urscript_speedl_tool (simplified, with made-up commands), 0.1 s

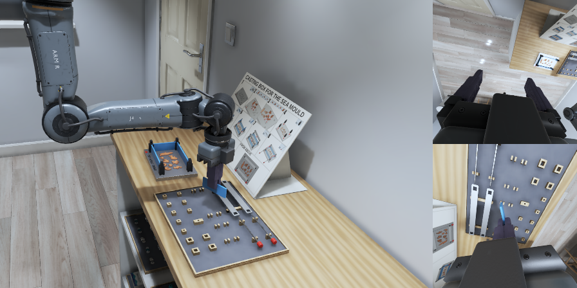R 36 560 904, 0 100 -1, -65 0 -76, 3. L -208 110 1576, 0 100 0, 40 0 -91, 94. Base. Camera 665, 3 44 90, 100 -8 0

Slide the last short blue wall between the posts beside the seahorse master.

right: speedl(in_tool([-0.227, -0.111, -0.002, 0.00, 0.02, -1.16]), a=5)
right: rq_move(255)
left: speedl(in_tool([0.000, 0.000, 0.000, 0.00, 0.00, 0.00]), a=5)
left: rq_move(0)
set_base([0.000, 0.000, 0.00])
